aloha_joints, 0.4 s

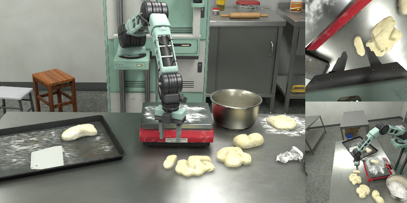R joints -20 58 -5 75 6 47 37, 810 64 902, 0 0 -100, 39 92 0, 57. Torso joints 741. Camera 2272 35 1661, -92 -2 -38, -3 100 0
[-0.356, 1.017, -0.091, 1.308, 0.104, 0.822, 0.637, 0.52, 0.741]

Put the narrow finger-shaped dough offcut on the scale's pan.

[-0.339, 1.129, -0.083, 1.162, 0.099, 0.856, 0.615, 0.52, 0.741]
